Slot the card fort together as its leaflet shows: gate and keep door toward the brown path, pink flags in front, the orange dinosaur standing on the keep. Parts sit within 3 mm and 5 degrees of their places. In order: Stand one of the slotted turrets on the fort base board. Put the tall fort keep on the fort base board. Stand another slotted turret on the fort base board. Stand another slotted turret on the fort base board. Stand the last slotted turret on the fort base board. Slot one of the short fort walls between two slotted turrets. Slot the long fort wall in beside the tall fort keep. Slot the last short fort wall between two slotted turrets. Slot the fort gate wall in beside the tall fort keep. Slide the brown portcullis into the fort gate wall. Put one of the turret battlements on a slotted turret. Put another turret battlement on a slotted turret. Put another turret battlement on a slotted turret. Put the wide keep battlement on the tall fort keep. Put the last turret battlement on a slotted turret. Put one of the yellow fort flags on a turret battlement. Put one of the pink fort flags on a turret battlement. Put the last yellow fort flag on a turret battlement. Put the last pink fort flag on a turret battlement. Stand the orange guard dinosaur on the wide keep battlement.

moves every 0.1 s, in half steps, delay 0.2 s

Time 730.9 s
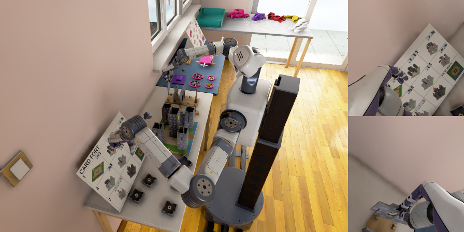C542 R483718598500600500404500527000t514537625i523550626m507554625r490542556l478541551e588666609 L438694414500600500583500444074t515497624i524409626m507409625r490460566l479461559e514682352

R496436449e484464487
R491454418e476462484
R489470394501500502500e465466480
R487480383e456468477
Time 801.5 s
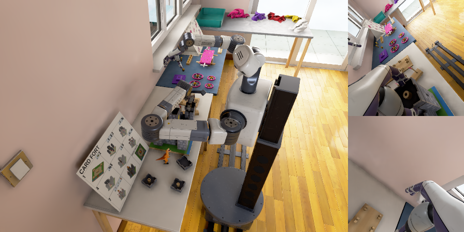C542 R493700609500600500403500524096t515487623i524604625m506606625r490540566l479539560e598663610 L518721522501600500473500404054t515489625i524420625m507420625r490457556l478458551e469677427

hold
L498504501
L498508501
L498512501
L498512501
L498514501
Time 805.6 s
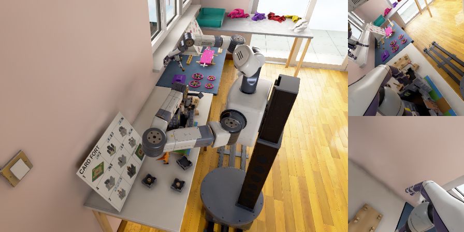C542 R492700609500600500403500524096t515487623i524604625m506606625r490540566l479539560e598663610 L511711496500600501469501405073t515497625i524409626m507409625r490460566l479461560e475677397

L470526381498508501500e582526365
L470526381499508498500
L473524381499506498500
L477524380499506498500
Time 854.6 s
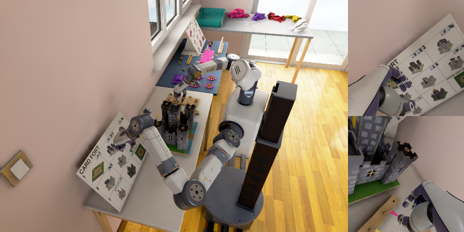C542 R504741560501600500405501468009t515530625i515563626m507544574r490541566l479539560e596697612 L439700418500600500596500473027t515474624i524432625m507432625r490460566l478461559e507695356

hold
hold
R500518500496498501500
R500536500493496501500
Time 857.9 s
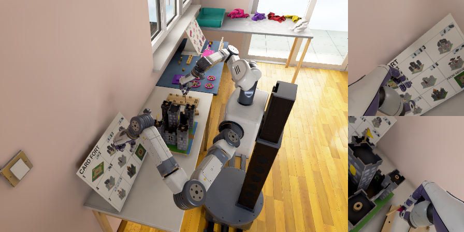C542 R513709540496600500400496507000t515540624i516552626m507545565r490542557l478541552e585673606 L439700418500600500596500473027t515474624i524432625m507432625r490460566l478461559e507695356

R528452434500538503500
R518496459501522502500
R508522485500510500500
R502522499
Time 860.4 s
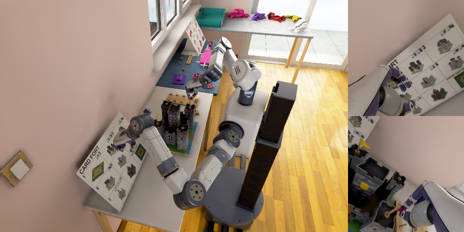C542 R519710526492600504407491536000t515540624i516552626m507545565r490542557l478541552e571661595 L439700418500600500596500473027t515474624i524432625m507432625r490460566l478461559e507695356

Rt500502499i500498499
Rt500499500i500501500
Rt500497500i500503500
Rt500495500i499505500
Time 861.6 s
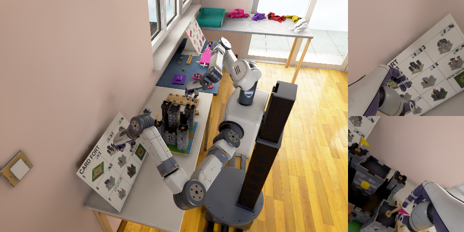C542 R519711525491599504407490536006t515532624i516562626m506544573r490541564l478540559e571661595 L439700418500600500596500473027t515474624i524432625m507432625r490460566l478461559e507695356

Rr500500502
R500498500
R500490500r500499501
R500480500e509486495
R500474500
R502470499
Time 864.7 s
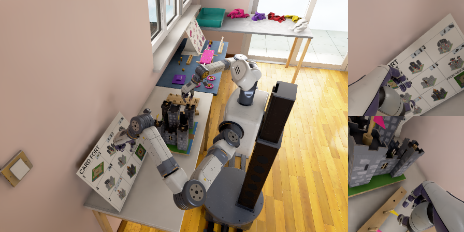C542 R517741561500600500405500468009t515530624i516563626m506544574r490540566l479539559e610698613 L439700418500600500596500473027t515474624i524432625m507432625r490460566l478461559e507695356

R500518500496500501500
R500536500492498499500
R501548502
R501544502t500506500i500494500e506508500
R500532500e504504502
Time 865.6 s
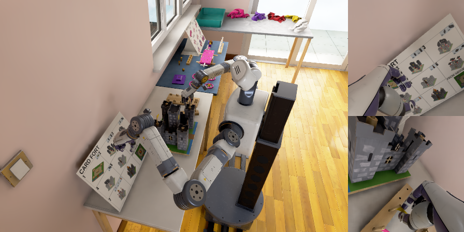C542 R517751561500600496406499467000t515537625i516555626m506544574r490540566l479539559e611700613 L439700418500600500596500473027t515474624i524432625m507432625r490460566l478461559e507695356

R500502500t500502499i500496499
Rt501506498i501493498m500499498r500500499l500500499
Rt500508497i501492497m500500497r500500497l500500497
Rt501509497m500500497
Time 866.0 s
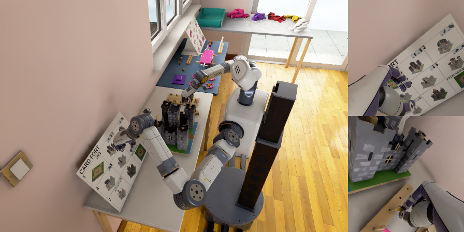C542 R517751561500600496406499467000t515539625i517552626m506544574r490540566l479539559e611701613 L439700418500600500596500473027t515474624i524432625m507432625r490460566l478461559e507695356

Rm500500497r500500497l501500497
Rm500500497r500500497
Ri502491497m500500497r500500497l500500498
hold
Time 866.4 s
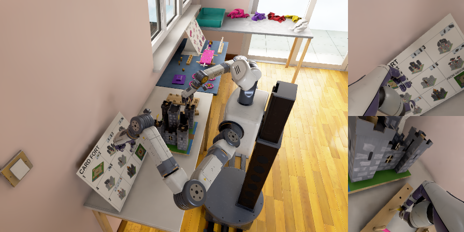C542 R517751561500600496406499467000t515540624i517552626m506544570r490540562l479539556e611701613 L439700418500600500596500473027t515474624i524432625m507432625r490460566l478461559e507695356

R500488500m500500497r500501498l500501498
R500468500
R497444497500502500500
R491428492500506500500m500501498r499501499l500501499
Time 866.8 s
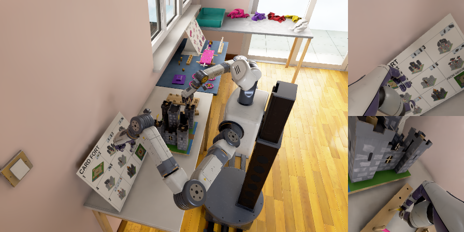C542 R517749561500600496406499467000t515540624i517552626m506544566r491541559l479540553e611700613 L439700418500600500596500473027t515474624i524432625m507432625r490460566l478461559e507695356

R479416484500512500500e466468500
R464410473501520502500e443458498
R452408462503530500500r500501499e418448493
R440406451504536502500e399438486
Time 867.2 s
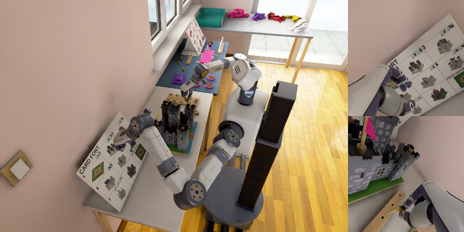C542 R513734558500600496403499474000t515540624i518552626m506545564r490541558l478541552e605695613 L439700418500600500596500473027t515474624i524432625m507432625r490460566l478461559e507695356

R435408448503540503500e391430474
R432410448504542505500e392422463
R433412449503542503500
R432410448503542503500
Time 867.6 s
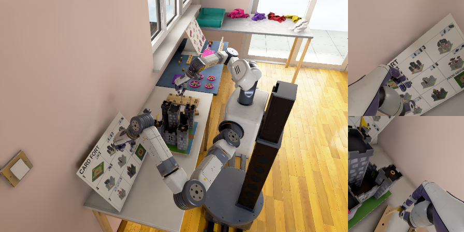C542 R501716549497600499400497500000t515540624i518552626m506545564r490542557l478541552e585682608 L439700418500600500596500473027t515474624i524432625m507432625r490460566l478461559e507695356

R433416449501542504500
R432422448502542506500
R445452457501534504500
R467496473503520503500
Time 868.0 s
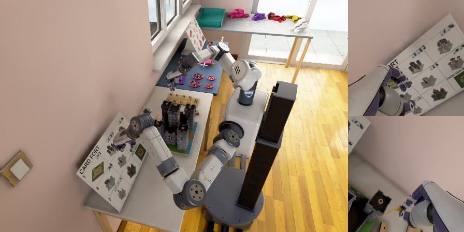C542 R488699539495600501404495528000t515540624i518552626m506545564r490542557l478541552e566667596 L439700418500600500596500473027t515474624i524432625m507432625r490460566l478461559e507695356

R488524492501508502500
R498522501
hold
hold
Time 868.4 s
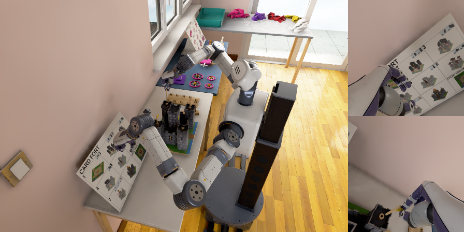C542 R483700536494600502407494537000t515540624i518552626m506545564r490542557l478541552e560665591 L439700418500600500596500473027t515474624i524432625m507432625r490460566l478461559e507695356

hold
R497514500
R496528501501500502500e500506503
R497536500
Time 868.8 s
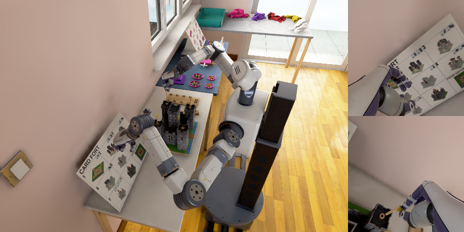C542 R483700536494600502407493537000t515540624i518552626m506545564r490542557l478541552e560666591 L439700418500600500596500473027t515474624i524432625m507432625r490460566l478461559e507695356

R497530500503498500500t502508497i500492497
R500522500
R500516500
R500510500
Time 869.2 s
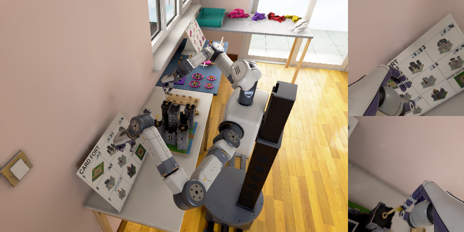C542 R483706536494600504407493536000t516540624i517552626m506545564r490542557l478541552e560667591 L439700418500600500596500473027t515474624i524432625m507432625r490460566l478461559e507695356

R500508500
R500508500
R500508500
hold
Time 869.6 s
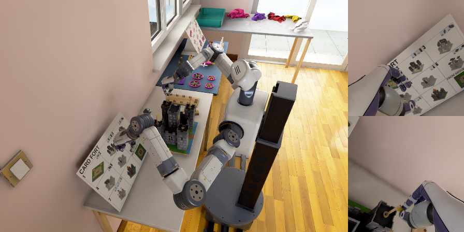C542 R483708536494600504407493536000t516540624i517552626m506545564r490542557l478541552e559668592 L439700418500600500596500473027t515474624i524432625m507432625r490460566l478461559e507695356

hold
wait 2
R500506500
R500510500
R500514500
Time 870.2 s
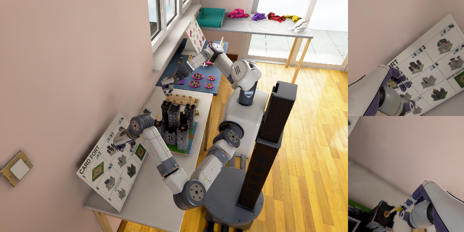C542 R483709536494600504407493536000t516540624i517552626m506545564r490542557l478541552e559669592 L439700418500600500596500473027t515474624i524432625m507432625r490460566l478461559e507695356

R498512501t501506498i501494498
Rt500502500i500498500
R500502500t500499500i500501500
Rt500497500i499503500
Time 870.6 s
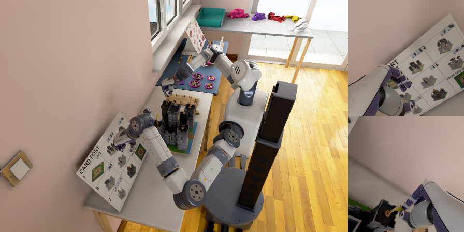C542 R482711536494600504407493536000t515539624i517552626m506545564r490542557l478541552e559670592 L439700418500600500596500473027t515474624i524432625m507432625r490460566l478461559e507695356

Rt500495499i499506500
Rt500493500i498514500m500499504r500498503l500498502
Rt500493500m500499507r500497504l500498503
Rt500498500i499507498m500498505r500499506l501498503
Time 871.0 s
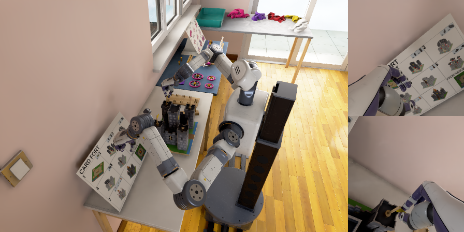C542 R483711536494600504407493536000t515535624i516553626m506545564r490542558l478541552e559670592 L439700418500600500596500473027t515474624i524432625m507432625r490460566l478461559e507695356

Rt500501500i500501500m500499504l501499503
Ri500499500m500500502r500501503
Rm500500502r500500502l500500502
Rm500500502r500500502
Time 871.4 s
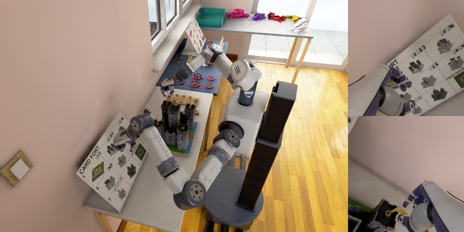C542 R483711536494600504407493536007t515531624i515563626m506543572r490540564l479539557e559670592 L439700418500600500596500473027t515474624i524432625m507432625r490460566l478461559e507695356

Rl500500502
Rm500501501
R500498500
R500490500
R500482500
R500474500
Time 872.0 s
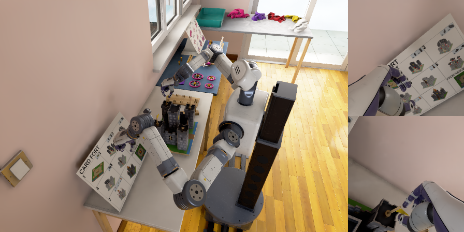C542 R483711536494600504407493536007t515532624i515562625m506544574r490540566l479538559e559669592 L439700418500600500596500473027t515474624i524432625m507432625r490460566l478461559e507695356

R500470500
R500468500
R500472500
R500482500
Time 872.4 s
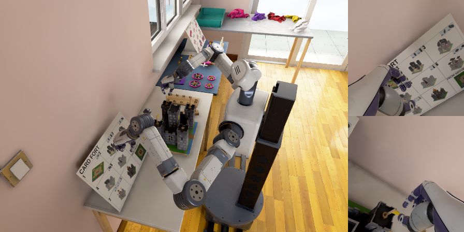C542 R483705536494600504407493536007t515532624i515562625m506544574r490540566l479538559e560667591 L439700418500600500596500473027t515474624i524432625m507432625r490460566l478461559e507695356

hold
hold
hold
R503480500e509484498
R510466505500496500500t500499500i500501500
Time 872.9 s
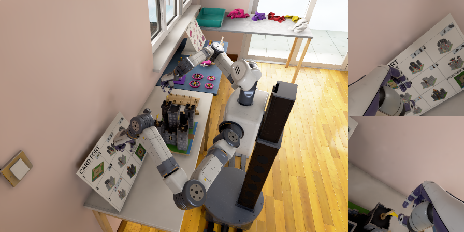C542 R483703536494600504407493536007t515532624i515562625m506544574r490540566l479538559e560667591 L439700418500600500596500473027t515474624i524432625m507432625r490460566l478461559e507695356

R534478518500486500500
R561512535500474497500
R579544546499468496500
R580562548499466496500
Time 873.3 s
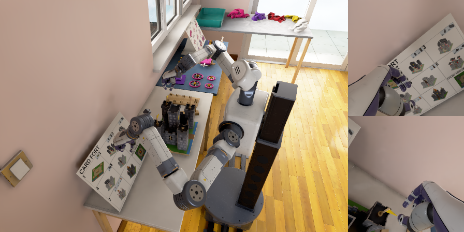C542 R488700539494600504404493528008t515531624i515563625m506544574r490540566l479538559e567667596 L439701418500600500596500473027t515474624i524432625m507432625r490460566l478461559e507695356

R580574545499466496500
R580576545500464494500
R580574545500466494500e612564542
R580574545499466496500e621560531
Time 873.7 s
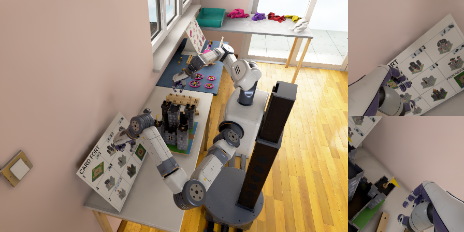C542 R504713548496600502400496505008t515531624i515563625m506544574r490540566l479538559e585680608 L439700418500600500596500473027t515474624i524432625m507432625r490460566l478461559e507695356

R580574545498466494500
R580574545498466494500
R573572543499468496500
R565570536499472498500
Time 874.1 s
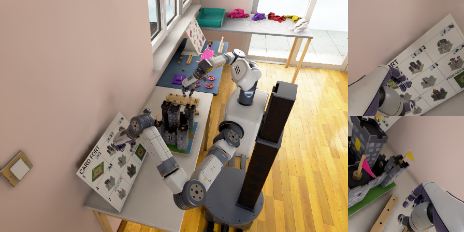C542 R520727556499600501402499482008t515531624i515563625m506544574r490540566l479538559e609692612 L439700418500600500596500473027t515474624i524432625m507432625r490460566l478461559e507695356

R544560523499482498500
R522548513499490498500
R505526503
R500510500
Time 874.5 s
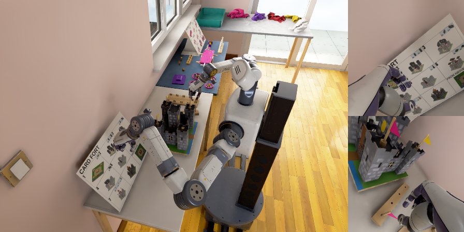C542 R529740562499600500405499468008t515531624i515563625m506544574r490540566l479538559e624698611 L439700418500600500596500473027t515474624i524432625m507432625r490460566l478461559e507695356

hold
R500500500
hold
R500510500497500500500
R501528502494498500500
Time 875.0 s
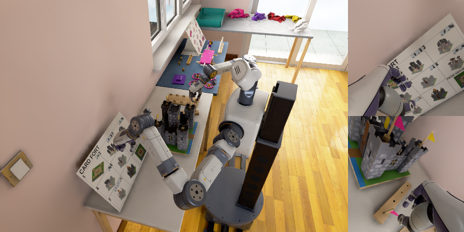C542 R530741562500600500405500468008t515531624i515563625m506544574r490540566l479538559e624699611 L439700418500600500596500473027t515474624i524432625m507432625r490460566l478461559e507695356

R501542502492498499500
R501546502
R500538500t500505500i500496500
R500526500
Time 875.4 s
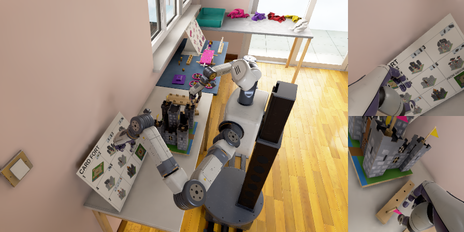C542 R530747562500600496406499467008t515531624i515563625m506544574r490540566l479538559e625700610 L439700418500600500596500473027t515474624i524432625m507432625r490460566l478461559e507695356

Rt500505500i500495500
R500504500t500505500i501495500
Rt500504500i501495500
R500502500t500504500i501495500
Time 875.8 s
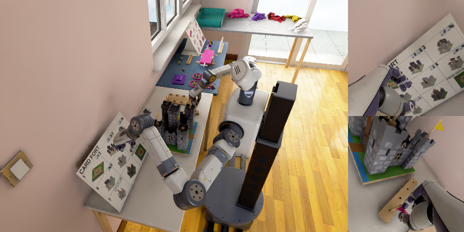C542 R530751562500600496406499467000t515537624i516557626m506544574r490540566l479538559e626701610 L439700418500600500596500473027t515474624i524432625m507432625r490460566l478461559e507695356

Rt500505500i500495500
Rt500502499i500498499
Rt501506497i501494497m500500498r500500498l500501499
Rt501506497i501493497m500500497r500500497l501500497
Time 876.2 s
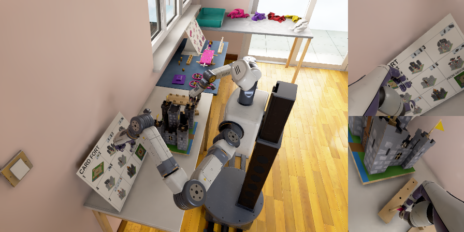C542 R530751562500600496406499467000t515540625i516554626m506544574r490540566l479538559e626701610 L439700418500600500596500473027t515474624i524432625m507432625r490460566l478461559e507695356

Rt501507498m500500497r500500497l501501497
Rm500500497r500500497
Rm500500497r500500497l500500498
R500498500m500500497r500500497l500500498
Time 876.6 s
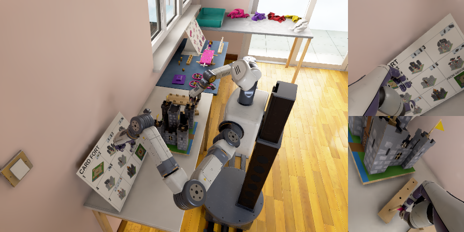C542 R530751562500600496406499467000t515541624i516553625m506544570r490540563l479540556e626701610 L439700418500600500596500473027t515474624i524432625m507432625r490460566l478461559e507695356

R500480500
R500458500m500500497r500501498l500501498
R500434500
R500424500
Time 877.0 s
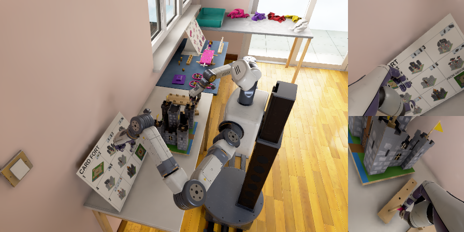C542 R530747562500600496406499467000t515541624i516553625m506544567r490540560l479540554e626700610 L439700418500600500596500473027t515474624i524432625m507432625r490460566l478461559e507695356

R499418498t500506498m500500498r500501498l500501499
R500418500
R500416500e484472500
R500416500
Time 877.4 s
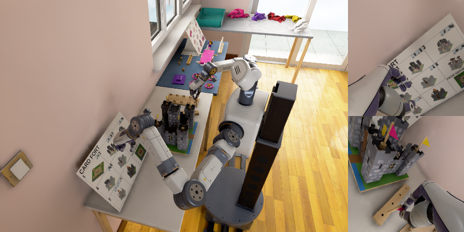C542 R530732562500600496406498467000t515541624i516553625m506544564r490542558l478541552e624698611 L439700418500600500596500473027t515474624i524432625m507432625r490460566l478461559e507695356

R499416498
R500418500
R500418500
R500418500
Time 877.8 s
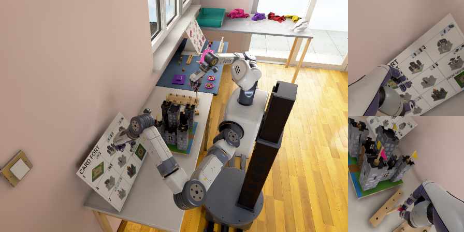C542 R530716562500600496406499467000t515541624i516553625m506544564r490542557l478541552e621693611 L439700418500600500596500473027t515474624i524432625m507432625r490460566l478461559e507695356

R499418496
R495420488500504500500
R490428467500508500500
R485440442501514502500e445444491
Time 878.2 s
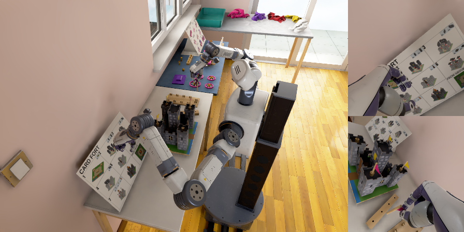C542 R529699561500600496405498468000t515541624i516553625m506544564r490542557l478541552e615687611 L439700418500600500596500473027t515474624i524432625m507432625r490460566l478461559e507695356

R476462416503520500500e433432486
R470480394503526500500
R467492384501528502500
R467494384503530503500
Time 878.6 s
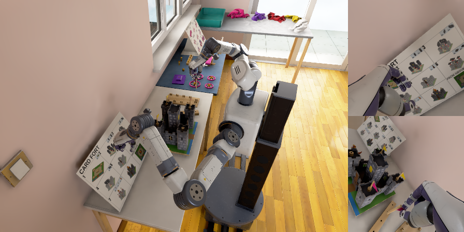C542 R525691546499600497402499480000t515541624i516553625m506544564r490542557l478541552e602675609 L439700418500600500596500473027t515474624i524432625m507432625r490460566l478461559e507695356

R467494387501530504500e404410440
R468494385501530504500e407406424
R468494383500530503500e409408409
R468494383500528503500e413414395
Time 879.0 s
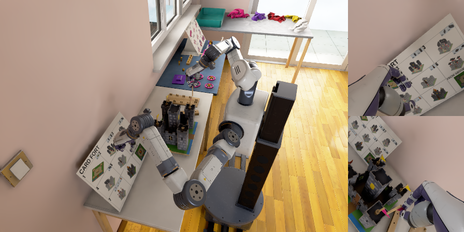C542 R519690524497600499400497500000t515541624i516553625m506544564r490542557l478541552e583658597 L439700418500600500596500473027t515474624i524432625m507432625r490460566l478461559e507695356

R467494384500528503500e420420384
R467494384501528504500e428428372
R468496385501530504500e437440367
R469504390500528503500e447454367
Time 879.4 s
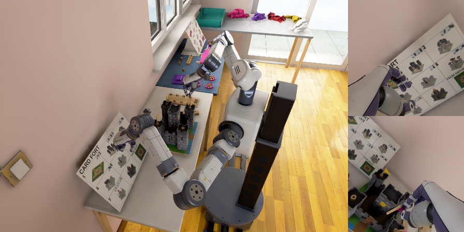C542 R512688501495600501402495519000t515541624i516553625m506544564r490542557l478541552e567641575 L439700418500600500596500473027t515474624i524432625m507432625r490460566l478461559e507695356

R475528406500524503500
R482552429500518503500
R489558462
R494548484
